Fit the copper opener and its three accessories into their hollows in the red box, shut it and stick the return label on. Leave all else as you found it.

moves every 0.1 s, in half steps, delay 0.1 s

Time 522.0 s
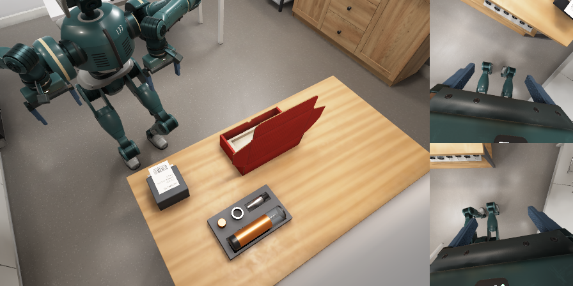C556 R369669391500600501426500432110e298626411 L448675434500600499426500432110e470633505

hold
R500496500 L500496500
R500484500e500484500 L500484500e500484500
R500466500e500466500 L500466500e500466500
R500452500e500454500 L500452500e500456500
R500446500e501452502 L500446500e497452499
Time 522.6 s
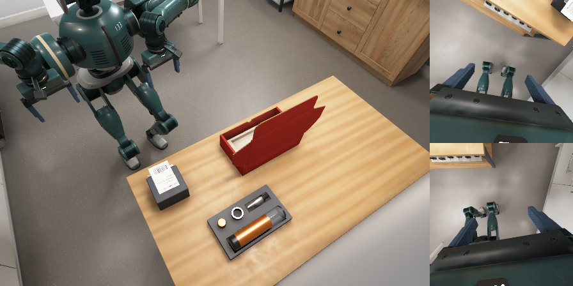C556 R369663391500600501426500432110e298623412 L448670434500600499426500432110e470630505

R500450500e501454502 L500450500e497454499
R500458500e500458500 L500458500e500458500
R500460500e500458500 L500460500e500458500
R500460500e500458500 L500458500e500458500
R500460500e500458500 L500458500e500458500
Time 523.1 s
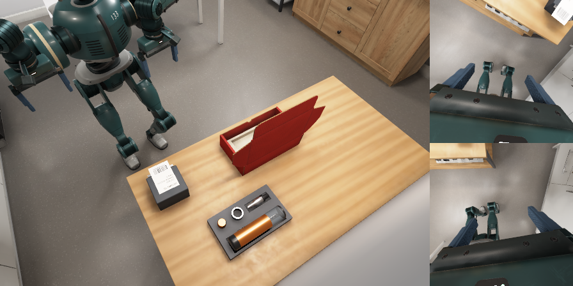C556 R369651391500600501426500432110e299611412 L448657434500600499426500432110e470618505

R500466500e499462498 L500468500e503462501
R500480500e498472497 L500482500e503472501
hold
hold
R500500500
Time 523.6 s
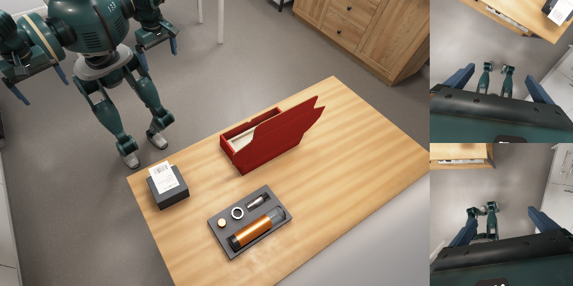C556 R369645391500600501426500432110e298603411 L448652434500600499427500432110e470610505

L500498500
hold
B503500503
B512500510
B524501521
B535501531
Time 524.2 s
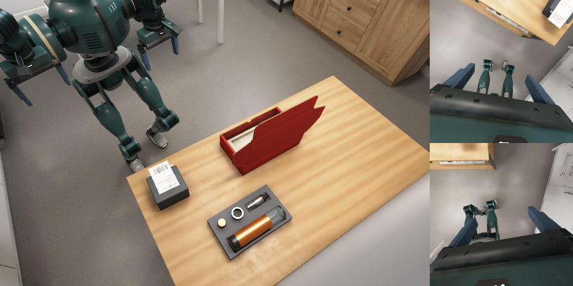C556 R373645389500600500428501431110e301603409 L451651434500600499428500431110e471610505

B545502540
B554503548
B560503554
B564504557
B566504559
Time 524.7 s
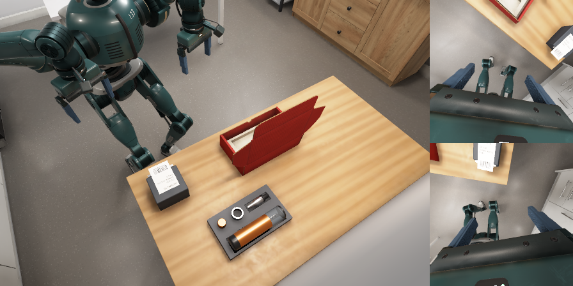C556 R419645372500600501442501418110e346603378 L488651431500600499442500418110e495610506

B566504559
B563504557
B559504553
B553503547
B544502540
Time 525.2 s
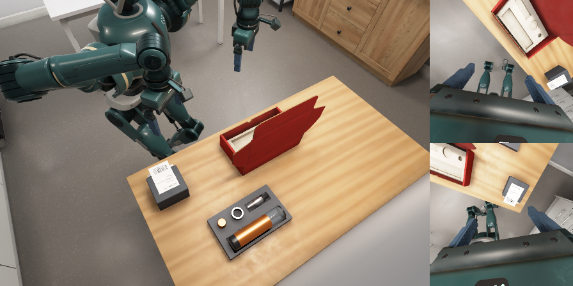C556 R472645365500600501460500408110e399603356 L527651437500600499460499408110e518610511

B533501531
B522501520
B511500510
hold
hold
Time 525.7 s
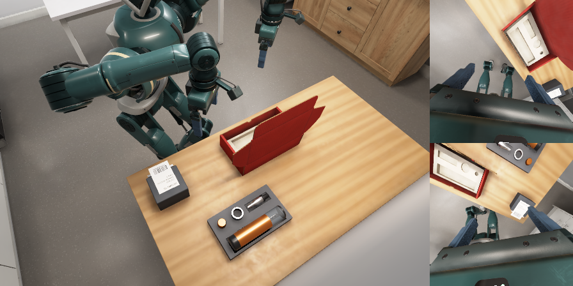C556 R489645365499600501466500406110e417603351 L539652441500600499467499406110e525610514

hold
hold
hold
hold
R488506477503508498491 L501500521
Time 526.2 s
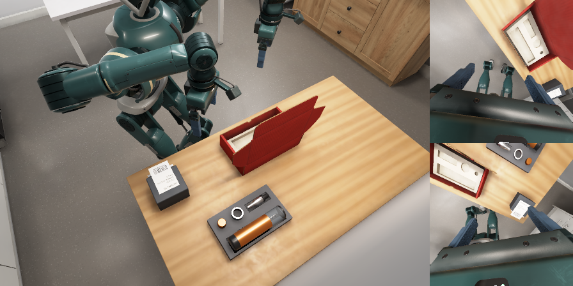C556 R488645365500600501466500406110e416603351 L539651441500600499466500406110e525610514

R476514449509518495500 L504500545
R461522421513528490500 L506500567
R452526403516534488500 L507498580
R449530393518536487500 L505500574
R450534392518538487500 L504500556
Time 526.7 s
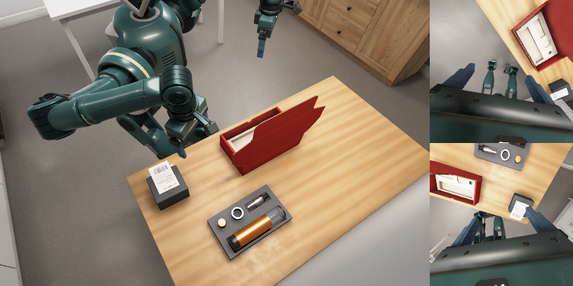C556 R478651344511599512445516418101e403623341 L540651457501600499466499406110e525612530

R457548395522538489500 L503500528
R466566402523536491500 L501500509
R481588420525532494500 Le497494499
R499604442526528496500e514610496
R519614465525522499500e502564503
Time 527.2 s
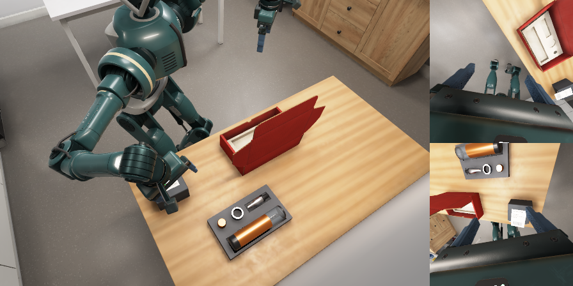C556 R473670322525592529426537444101e402657336 L540651461501600499466500406110e525612534

R533614485522514501500e504532502
R543598502515508505500e513514499
R549580512510504505500e526516496
R556570519508502505500e547544497
R574566532504498507500e574568502
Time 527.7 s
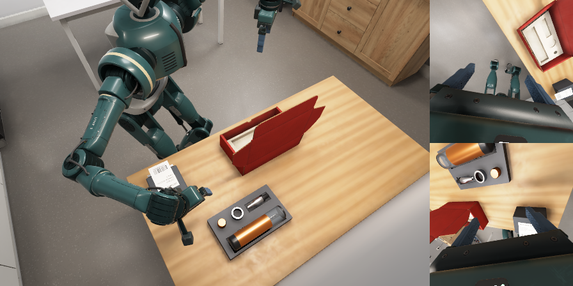C556 R484695323524588540421542456101e407666336 L540651461500600499466500406110e525612533

R590562543497494511500e592560505
R602548548489490513500e605538506
R608524542480488513500e610512508
R606496527467488515500e616482509
R602474513458490516500e613460513
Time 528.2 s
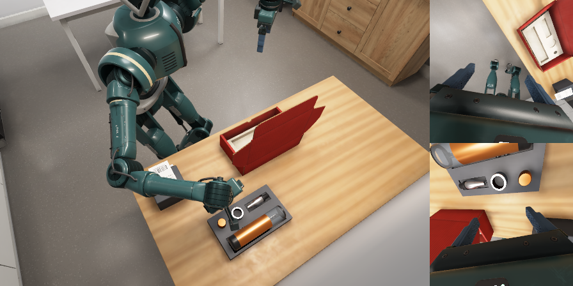C556 R511704334509595529421524444101e436673338 L540651461501600500466500406110e525612533

R595468505456494513500e606450517
R584482500461498510500e589456523
R564524498474508507500
R546562498486516504500
R528584499497518502500
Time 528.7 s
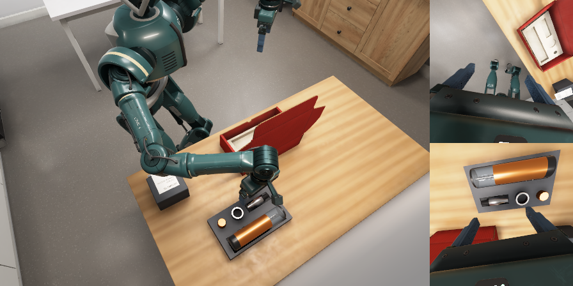C556 R530703334500600501419500441101e456665343 L540651461501600499466500406110e525611533

R514578501500514500500
R505548501499508498500
R501518502499504498500
R500504500
hold
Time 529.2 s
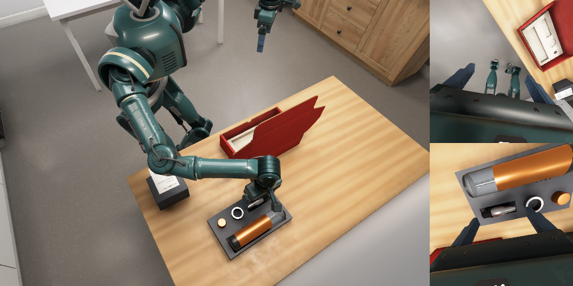C556 R533716335500600500414500448101e459671346 L540651461500600499466500406110e525612533

hold
hold
R503510505
R506522510500498500500
R507534512
R505536509500498500500
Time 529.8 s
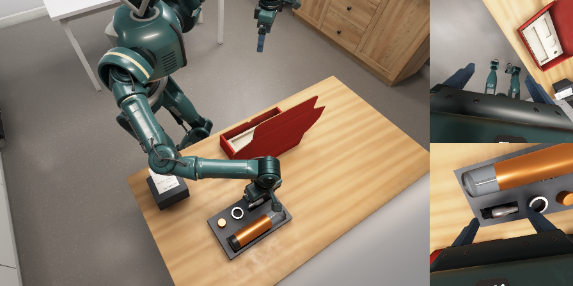C556 R534719336500600500415500448101e459672346 L540651461500600499466500406110e525612533

R502536503
R501532502
R500518500
R500506500
hold
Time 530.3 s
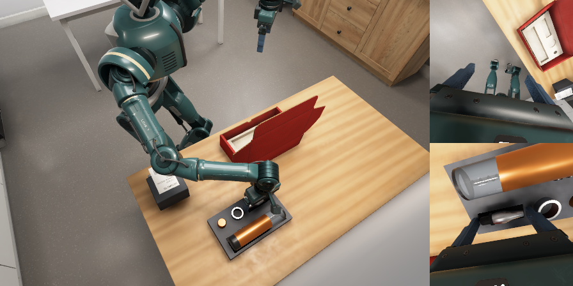C556 R535727337500600500415500447101e460675348 L540651461500600499466500406110e525612533

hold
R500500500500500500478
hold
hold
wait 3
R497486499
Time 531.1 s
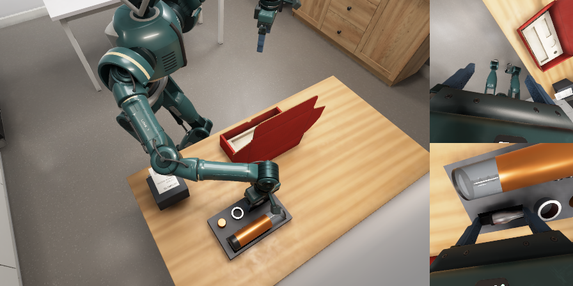C556 R535727337500600500415500447089e460675348 L540651461500600499466500406110e525612533

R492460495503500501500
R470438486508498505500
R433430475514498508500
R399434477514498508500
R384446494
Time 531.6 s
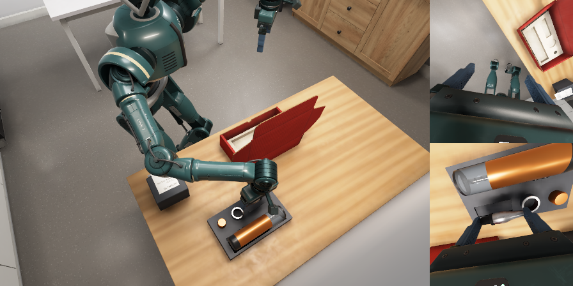C556 R525714333497600506416501446090e450669341 L541651461500600499466500406110e525612533

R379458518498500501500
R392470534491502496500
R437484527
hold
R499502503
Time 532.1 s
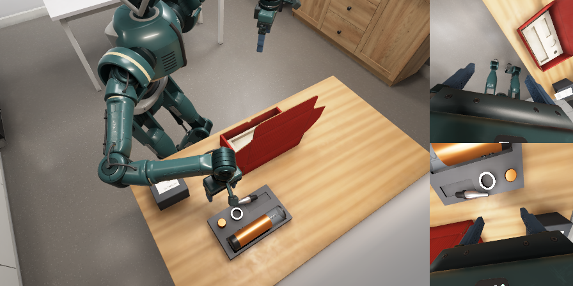C556 R501706337498600503415500447079e427665335 L540651461500600499466500406110e525612533

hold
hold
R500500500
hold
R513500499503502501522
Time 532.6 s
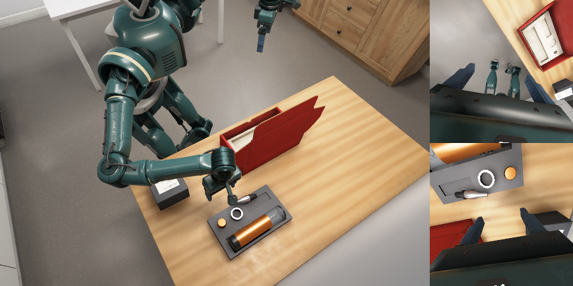C556 R501706337497600504415500447079e428665335 L540651461500600499466500406110e525612533

R537502499505508501500
R567508499510518505500
R594518501517528508500
R594530504520528509500
R562544506513518506500
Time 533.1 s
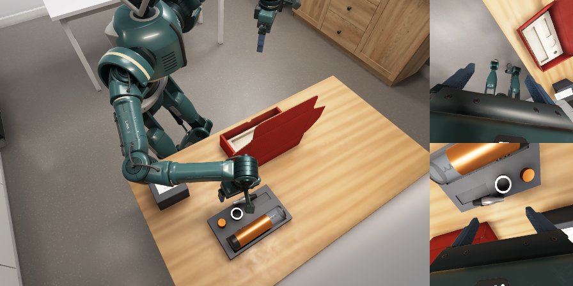C556 R519709337493598517407500462101e449669340 L541651461500600499466500406110e525611533

R529544506505510501500
R508528502
R503512501
R500504500500500500500
hold
